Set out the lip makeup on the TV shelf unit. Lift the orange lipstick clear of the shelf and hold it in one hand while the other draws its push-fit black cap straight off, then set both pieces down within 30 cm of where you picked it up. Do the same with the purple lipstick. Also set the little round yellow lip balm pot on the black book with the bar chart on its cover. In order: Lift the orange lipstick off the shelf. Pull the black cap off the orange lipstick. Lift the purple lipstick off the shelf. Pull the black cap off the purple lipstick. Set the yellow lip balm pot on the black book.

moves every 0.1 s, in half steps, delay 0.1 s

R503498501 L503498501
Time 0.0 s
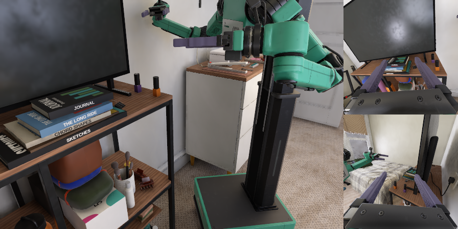C526 R477510525489507401401509512080e546543594 L502523402406507535535519592080e610548422

R503502501 L503502501
R503512501e500512500 L502510499e500512500
R502522499e500526500 L502522499e499526498
R502532499e498536501 L503534501e500536500
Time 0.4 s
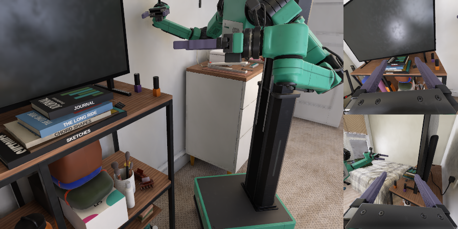C526 R477513525489507401401509512080e546545594 L502526402406507535535519592080e610551422

R503542501e502542499 L503542501e501542502
R503552501e505546497 L503550501e500546504
R503550501e504544498 L503550501e500544504
R503542501e502542499 L503542501e500542500
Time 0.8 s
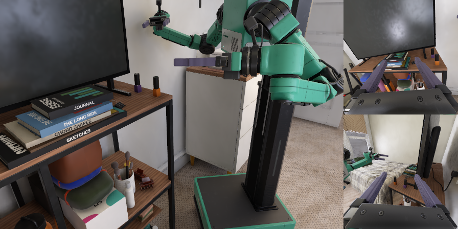C526 R477524525489507401401509512080e546555593 L502537402406507535535519592080e610561423

R502538499e500540500 L502538499e499540498
R502534499e498538501 L500536500e499538498
R503536501e500538500 L501536502e500538500
R503536501e500538500 L503534501e500538500
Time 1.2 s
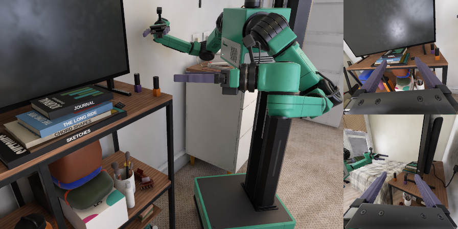C526 R477531525489507401401509512080e546562593 L502544402406507535535519592080e610567423

R503536501e500538500 L503536501e500538500
R502534499e498538501 L503536501e501538497
R502538499e500540500 L502538499e502540499
R503538501e500540500 L502538499e499540498
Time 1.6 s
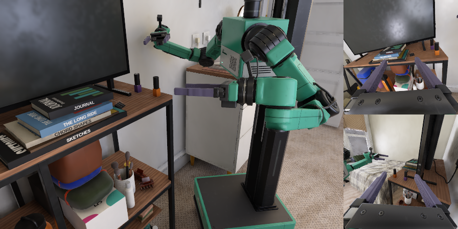C526 R477540525489507401401509512080e546570593 L502553402406507535535519592080e610576423

R503538501e500540500 L503538501e500540500
R503538501e500540500 L503538501e500540500
R503538501e500540500 L503538501e500540500
R502536499e498538501 L502534499e499540498
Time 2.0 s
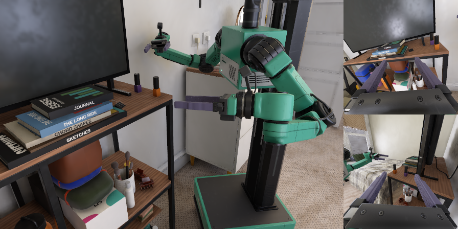C526 R478549525489507401401509512080e546580593 L502562402406507535535519592080e610585423

R500528500e495534503 L502526499e499536494
R501516502e496524502 L501516502e501524493
R503504501
hold
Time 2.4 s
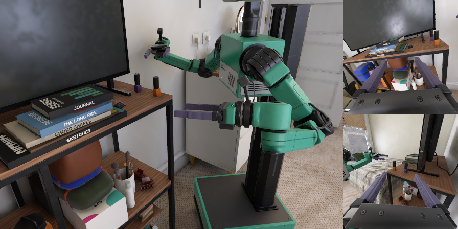C526 R477554525489507401401509512080e545587594 L502567402407507535536519592080e610593422

L504500498
hold
hold
R503500492503502501500 L499496507499504498500
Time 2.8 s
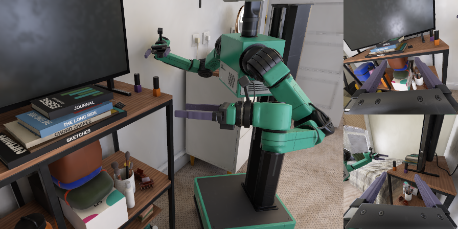C526 R477554525489507401401509512080e545587594 L502567402406507535535519592080e610592422

R503500483504504500496 L496492515499508494495
R505502469509508500500 L490486527499512487500
R507502453512512501491 L487480537497518484490
R508502441515516499500 L484476547494524478500
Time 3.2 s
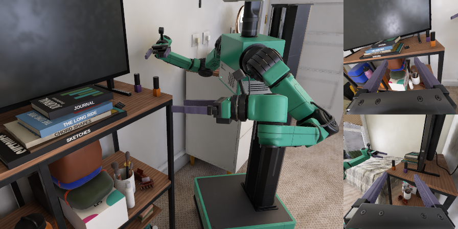C526 R478555518483513402402507518071e546586595 L500564408411516543546517587070e609588414

R507502435517518499496 L481472553493526477495
R506502433519518498500 L480470556491526476500
R508502432519518498495 L482470555489526476495
R509502434516518497500 L482470555490526478500
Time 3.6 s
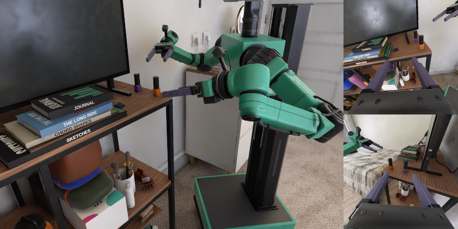C526 R479555505472526407405506530062e544580598 L496559418424533556563512577060e603578401

R509500434516516497496 L482468555488526479494
R509500434518516496500 L483468552486526480500
R510502436518518496495 L483470552484526481495
R508502437517518494500 L483470552484526481500
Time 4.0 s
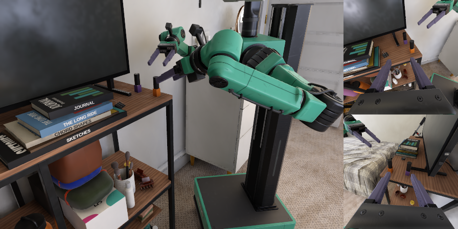C526 R481556488461540417410503544053e528568595 L491551431446552566580507559049e585558387

R507500435517518494495 L483468552483524482495
R509498434519518493500 L482468551482524484500
R511498438516518492497 L482468551482524484496
R510500442514516493500 L484470545481522489500
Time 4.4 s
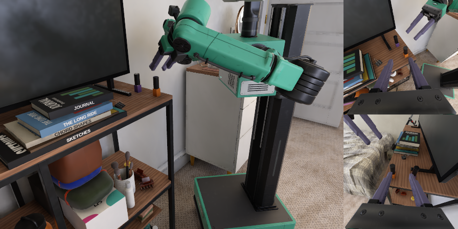C526 R482557473453552429417501556045e510563577 L486545442468568566591501543040e568538387

R510500451513512494500 L487474539483518492500
R509498467509508496500 L493482528489512494500
R507498481505506497500 L498490519494508496500
L501494511
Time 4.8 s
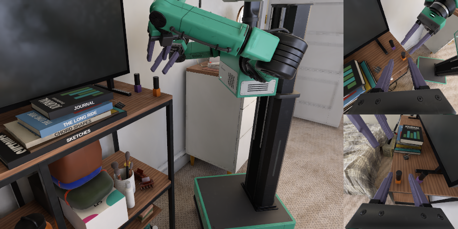C526 R484557465450559437422500562045e503557564 L484541448479575562595500533040e559528391

hold
R503500501
hold
hold
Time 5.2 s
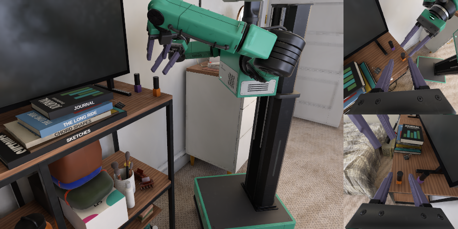C526 R484557464450559437422500562045e503557564 L484541448479575562595500532040e559528391

hold
R502496504
L504498503
hold
R504498503
hold
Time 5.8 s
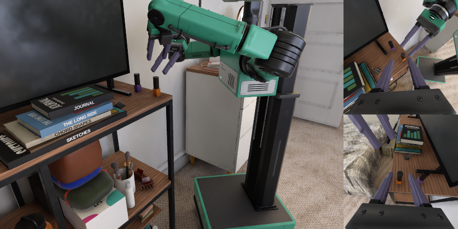C526 R484557465450559437422500562045e503557564 L484541448479575562595500532040e559528391

hold
R501508502
R500522500
R499542498
R498556496
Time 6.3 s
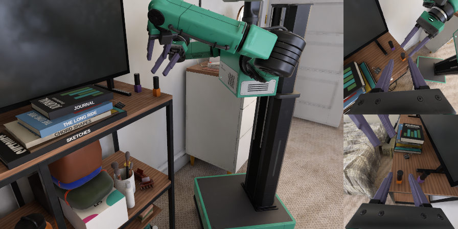C526 R484559464450559437422500562045e503558565 L484541448479575562595500532040e559528391

R497560493 L502498504
R495554489499500498500
R492540488
R490526489
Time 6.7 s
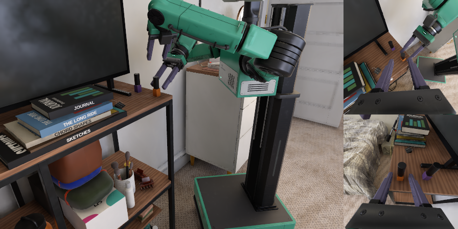C526 R482573462450559437422501562045e506565566 L484541449479575562595500532040e559528391

R494514492
R498506496
R500500500
hold
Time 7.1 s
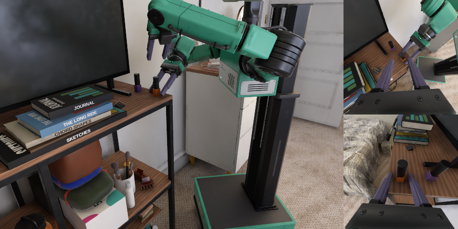C526 R481576460450559437422501562045e506566565 L484541449479575562595500532040e559528391

hold
R501498502500500500492
hold
hold
R501498502501500502492
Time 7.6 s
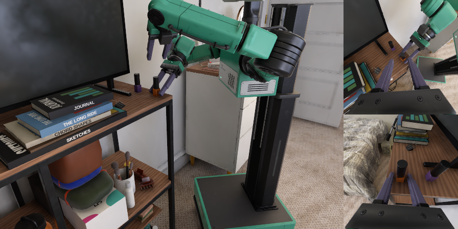C526 R481576460450560437422501562037e506566565 L484541449479575562595500532040e559528391

hold
R503498501500500500492
hold
R502498504500500500492
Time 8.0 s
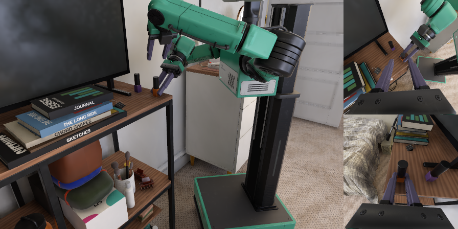C526 R481576460450560437422500562021e505566565 L484541449479575562595500532040e559528391

hold
hold
R503496501 L502498504
R503490501498500501492 L501500506e494502501
R501480502 L498504514e489506501
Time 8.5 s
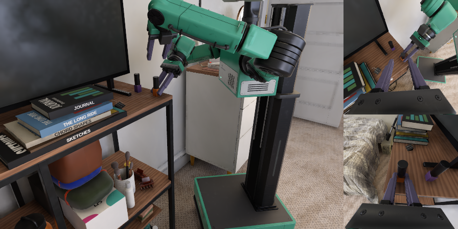C526 R481576460450560437422500562020e505566565 L484541449479575562595500532040e558528391

R499468503 L496510520e488500503
R498462501 L494512525e491496504
R496460502 L495510527e489496505
R494466501500498500500 L495508522
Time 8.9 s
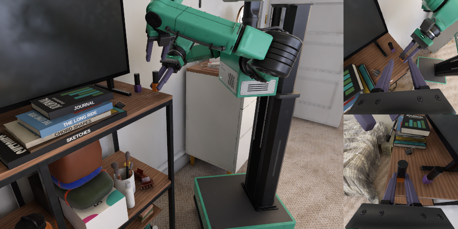C526 R480569460450559437422500562020e504562563 L482543453479575562595500532040e557528392

R492478502 L496506515
R495486503 L500502509
hold
L504498503
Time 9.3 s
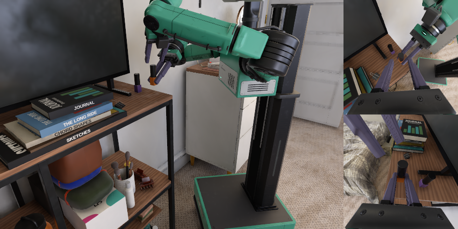C526 R478565460451559437421500562020e503561563 L481544455479575562595500532040e556528392

hold
hold
L501504506
L499510512
L496518520
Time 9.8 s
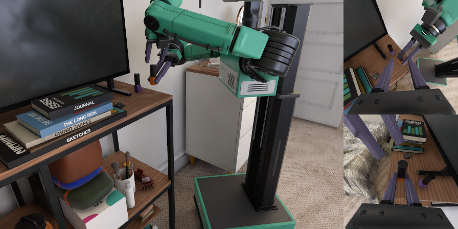C526 R478565460450559437421500562020e503561563 L481545456479575562595500532040e556528392

R501498502500498500500 L494526525
L493530528
L492528526
L496520520
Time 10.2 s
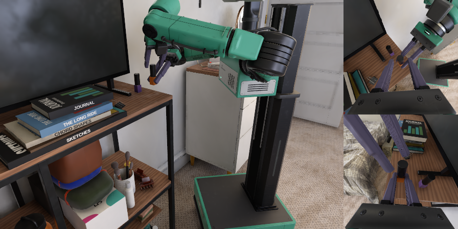C526 R478565460451560436421500561020e503561563 L480551461479575562595500532040e554528393

L500512513
L501504506
hold
L501498502
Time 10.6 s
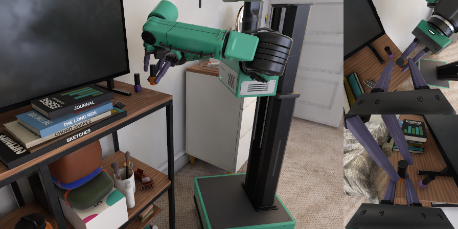C526 R478565460451560436421500561020e503561563 L479554463479575562595500532040e553528393

L501498502497500499492
hold
L503498501500500500500
L503498501501500502492
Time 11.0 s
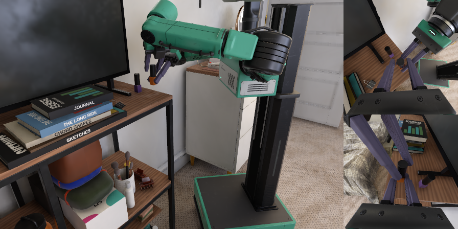C526 R478565460451560436421500561020e503561563 L479554463479576562595500532032e553528393

hold
L501498502500500500492
hold
L502500504500500500492
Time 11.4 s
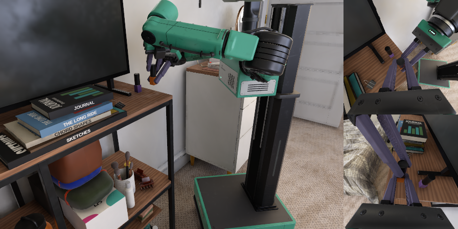C526 R478565460451559436421500561020e503561563 L479554463479576562595500532020e553528393

L504498503
hold
R503498501
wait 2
L501494502
L501488502
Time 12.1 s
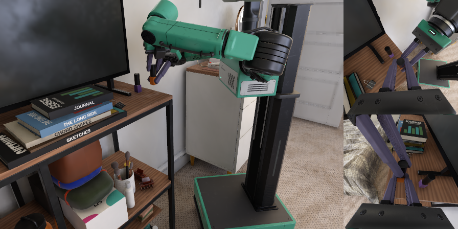C526 R478565460451559436421500561020e503561563 L479554463479576562595500532020e553528393

L502478504
L504466503
L503458501
L501452502
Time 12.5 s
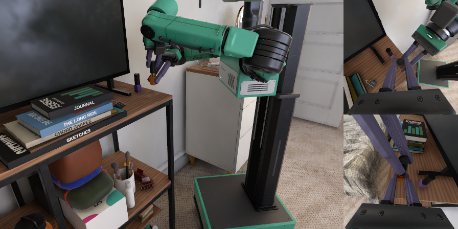C526 R478565460451560436421500561020e503561563 L479549463479575562595500532020e552525394

L504458503
L504468503
L503482501
hold
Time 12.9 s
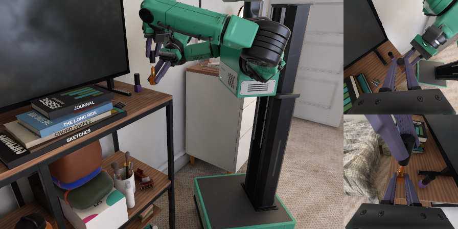C526 R478565460451559436421500561020e503561563 L479540463479575562595500532020e552523396

hold
R503502505 L500508496500502500500
R505508511500496500500 L498520486500504500500
R508516516500492500500 L495540476500506500500e498524490
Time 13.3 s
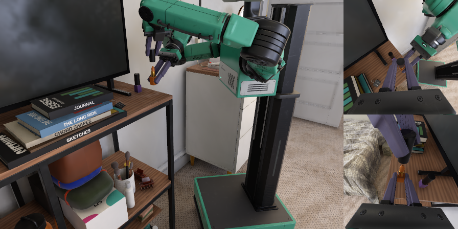C526 R479565461451559436420500561020e504562564 L479542462480575562595500531020e552524395

R508522518500490500500 L494556472500508500500
R506528517500492500500 L495572476500506500500
R505530515500494500500 L497578484498504501500e508520489
R504528509 L501576493e510510493
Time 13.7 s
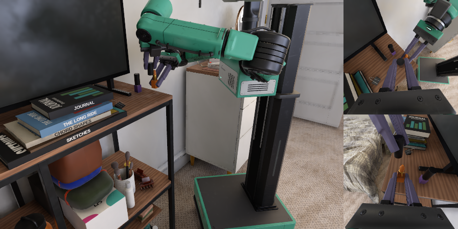C526 R479570464455560433417500556020e506565569 L477553457482575564596500527020e552529393

R504522503 L502570499e508510494
R503514501 L503556501500500500500e502514495
R503508501 L503540501e501506497
R501504502 L503522501e500498500
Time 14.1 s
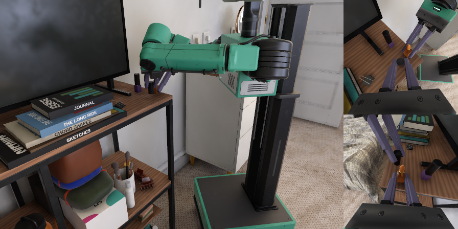C526 R480575465456560433416500555020e508567571 L477569456483575563597500526020e554532391

R501502502 L501508502e499494503
L501502502
hold
R503500501
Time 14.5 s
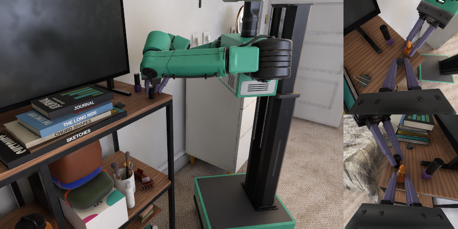C526 R480576465456559433416500555020e508568572 L477572456483575563597500526020e555531391

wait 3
R503500501500500500524 L503500501500500500519
L503502501
hold
hold
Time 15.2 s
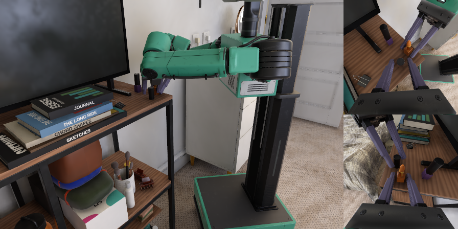C526 R480576465456560433416500555044e508568572 L477573456483575563597500526039e555531391

R501496502 L503496501
R503490505 L505490496
R506480508 L505484487
R510460513 L508470474
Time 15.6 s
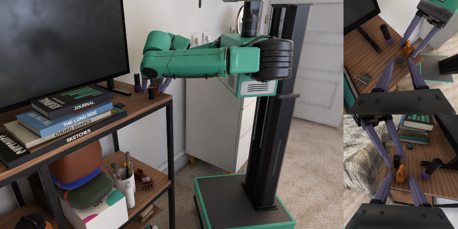C526 R480574465456560433416500555044e508567572 L477571454483575563597500526039e556531391

R511444519 L509458467500498500500
R507440525 L503444474500494500500
R496440529500502500500 L496432486500490500500
R473454532500506500500 L486426507498486501500
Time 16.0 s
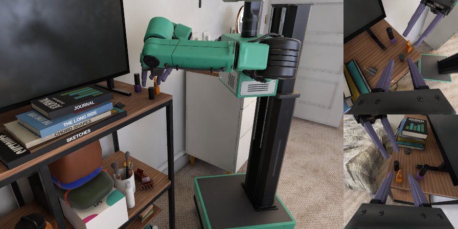C526 R481563469456560433417500555044e507563573 L478561449481575563596500529039e558531391

R454472533500510500500 L477424522498484501500
R444486531498510501500 L475428527500484500500
R445494528498510501500 L480438523500484500500
R459498521500508500500 L486456518500488500500
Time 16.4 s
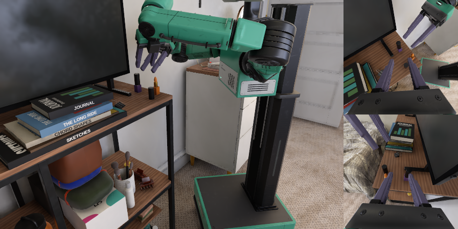C526 R469558477451559436421501561044e508560576 L472544453473576559591500542039e555521396

R476498511 L493474510500494500500
R491498504 L498486505
R499500503 L501494502501498502500
hold
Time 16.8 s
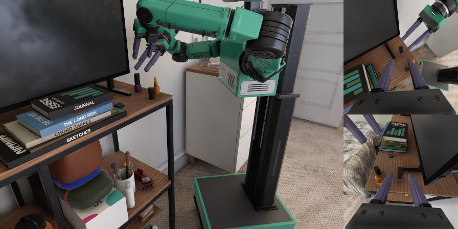C526 R466558478450560437422500562044e508560576 L471541454471576559589500545039e554519397

hold
hold
hold
R499508498
R498520496
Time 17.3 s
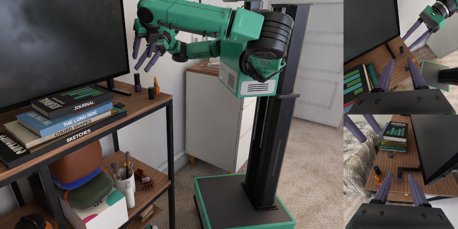C526 R466558478450560437422500562044e508560576 L471541454470575559589500545039e554519397

R497538493
R493552490
R491556485
R490550483
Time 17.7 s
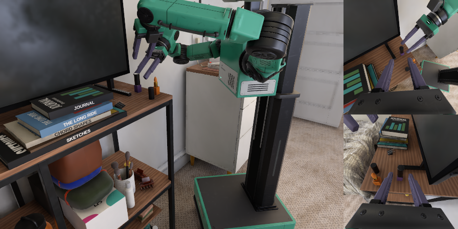C526 R464568476450560437422500562044e510565576 L471541454470575559589500545039e554519397

R491536485
R492522488
R494512492
R496506497
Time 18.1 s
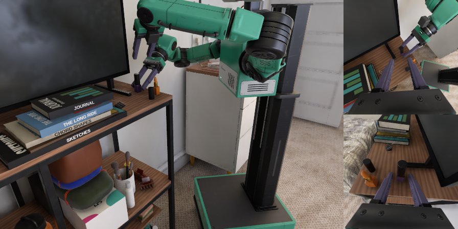C526 R462575473450560437422500562044e510567575 L471541454470575559589500545039e554519397

R500502500
hold
hold
R502496499500500500492
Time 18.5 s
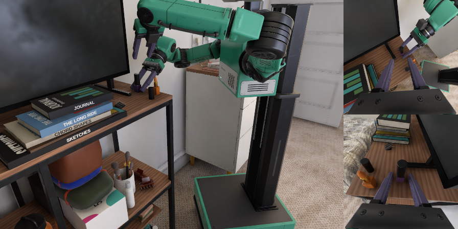C526 R461576472450560437422500563044e510568574 L471541454470575559589500545039e554519397

hold
R503498501
R504498503498500501492
hold
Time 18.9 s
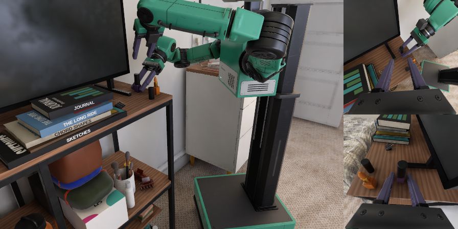C526 R461576472450560437422500562028e509568574 L471541454470575559589500545039e554519397

R501498502500500500492
hold
R500500500500500500492
hold
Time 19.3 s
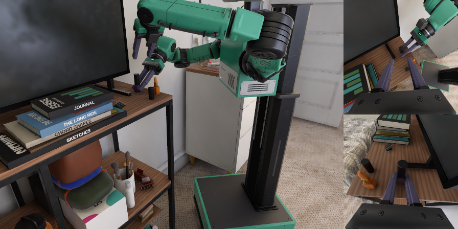C526 R461576472450559437422500563020e510568574 L471541454470575559589500545039e554519397

R503500501500500500492
R503498501
R503494501 L499500507
R503486501 L496504515
R501474502 L490508527
